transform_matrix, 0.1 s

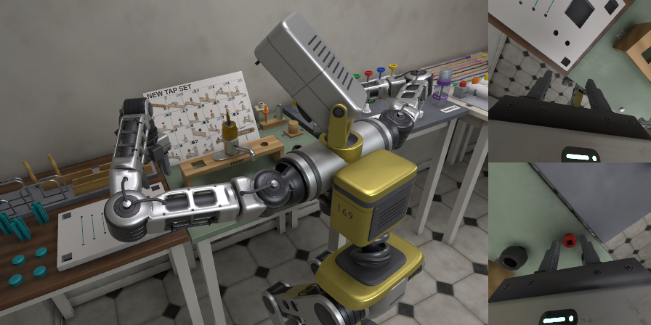R 346 -284 807, 0 -1 -100, -65 -76 1, 39. L 359 380 980, 0 0 -100, 29 -96 0, 65. Base. Camera -442 565 1535, 71 -42 -56, -56 -83 -8
right matrix: 0.764 -0.645 -0.002 0.346 -0.645 -0.764 -0.006 -0.284 0.002 0.006 -1.000 0.807; gripper: 0.039
left matrix: 0.958 0.286 0.001 0.359 0.286 -0.958 0.000 0.380 0.001 0.000 -1.000 0.980; gripper: 0.065
base: 0.000 0.000 0.000

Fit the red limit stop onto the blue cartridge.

right matrix: 0.763 -0.646 0.006 0.346 -0.646 -0.763 -0.001 -0.285 0.005 -0.004 -1.000 0.798
